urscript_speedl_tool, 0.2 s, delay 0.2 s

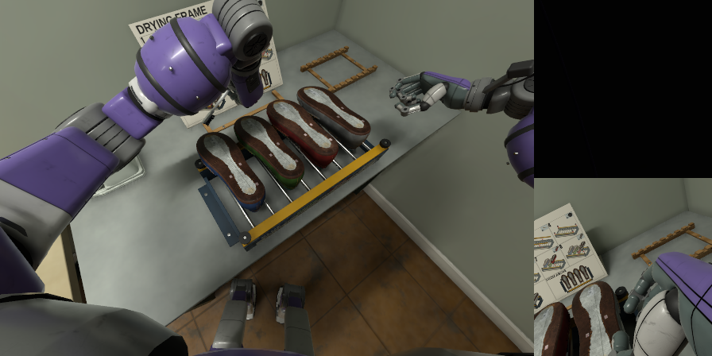R 308 343 384, -82 57 -5, -2 5 100, 13, tips 17 27 107, 17 67 108, 6 44 74, -10 40 66. L -93 339 428, -52 51 69, -51 -83 24, 0, tips 17 -38 124, 21 -54 125, 5 -52 125, -11 -50 120. Base. Head 6 63. Camera 535, 0 89 45, 100 0 0

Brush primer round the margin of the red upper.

speedl(in_tool([0.000, 0.000, 0.000, 0.00, 0.00, 0.00]), a=5) # right
rq_move(221) # right
set_thumb([0.000, 0.000, 0.000]) # right
set_index([0.000, 0.000, 0.000]) # right
set_middle([0.000, 0.000, 0.000]) # right
set_ring([0.000, 0.000, 0.000]) # right
speedl(in_tool([0.097, 0.098, 0.144, -0.19, 0.66, -0.30]), a=5) # left
rq_move(255) # left
set_thumb([0.000, 0.000, 0.000]) # left
set_index([0.000, 0.000, 0.000]) # left
set_middle([0.000, 0.000, 0.000]) # left
set_ring([0.000, 0.000, 0.000]) # left
set_base([0.000, 0.000, 0.00])
set_head([0.00, 0.00])
